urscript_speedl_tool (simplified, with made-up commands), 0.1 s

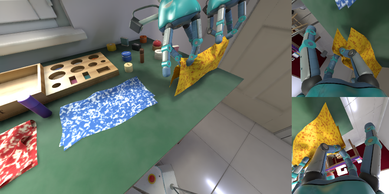R 250 101 343, 32 85 -43, 65 -52 -55, 0, tips 0 -8 120, 76 0 122, 0 4 118, -83 0 119. L 94 118 225, 32 87 -39, -65 50 57, 0, tips 0 4 124, 76 0 122, 0 -8 124, -75 0 122. Base. Head -8 48. Camera 1003, 0 74 67, 100 0 0

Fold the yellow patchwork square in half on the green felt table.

right: speedl(in_tool([0.014, -0.072, 0.006, 0.00, 0.00, 0.00]), a=5)
right: rq_move(255)
right: set_thumb([0.000, 0.000, 0.000])
right: set_index([0.000, 0.000, 0.000])
right: set_middle([0.000, 0.000, 0.000])
right: set_ring([0.000, 0.000, 0.000])
left: speedl(in_tool([-0.011, 0.070, 0.012, 0.00, 0.00, 0.00]), a=5)
left: rq_move(255)
left: set_thumb([0.000, 0.000, 0.000])
left: set_index([0.000, 0.000, 0.000])
left: set_middle([0.000, 0.000, 0.000])
left: set_ring([0.000, 0.000, 0.000])
set_base([0.000, 0.000, 0.00])
set_head([0.00, 0.00])
